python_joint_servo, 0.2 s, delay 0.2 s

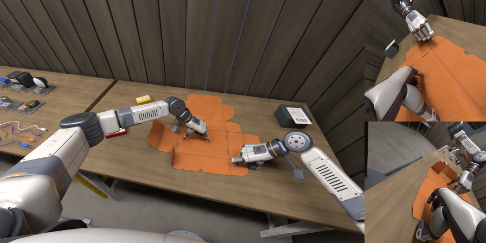R joints 22 48 -31 106 88 -77 -62, 430 -197 16, 0 7 -100, -4 100 7, 29, tips 17 17 107, 16 78 107, 6 44 74, -10 40 66, -22 39 59. L joints 63 27 -80 82 91 -54 -43, 541 12 12, 1 -1 -100, -4 100 -1, 74, tips 15 14 122, 15 -106 124, 6 -43 74, -10 -40 66, -22 -39 59. Torso joints 682. Base. Camera 124 13 592, 66 11 -74, 17 -99 0
right.servo_j([0.391, 0.845, -0.549, 1.842, 1.540, -1.340, -1.077])
right.gripper.move(0.029)
right.move_thumb(0.017, 0.017, 0.107)
right.move_index(0.016, 0.078, 0.107)
right.move_middle(0.006, 0.044, 0.074)
right.move_ring(-0.010, 0.040, 0.066)
right.move_little(-0.022, 0.039, 0.059)
left.servo_j([1.102, 0.475, -1.392, 1.431, 1.590, -0.946, -0.755])
left.gripper.move(0.074)
left.move_thumb(0.015, 0.014, 0.122)
left.move_index(0.015, -0.106, 0.124)
left.move_middle(0.006, -0.043, 0.074)
left.move_ring(-0.010, -0.040, 0.066)
left.move_little(-0.022, -0.039, 0.059)
torso.move(0.682)
base.move(0.000, 0.000, 0.000)

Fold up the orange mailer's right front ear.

right.servo_j([0.378, 0.819, -0.570, 1.809, 1.514, -1.319, -1.101])
right.move_thumb(0.016, 0.016, 0.107)
right.move_little(-0.022, 0.039, 0.060)
left.servo_j([1.087, 0.465, -1.396, 1.399, 1.594, -0.944, -0.778])
left.gripper.move(0.071)
left.move_thumb(0.015, 0.010, 0.123)
left.move_index(0.016, -0.106, 0.124)
left.move_middle(0.006, -0.044, 0.074)
left.move_little(-0.021, -0.039, 0.059)
torso.move(0.681)
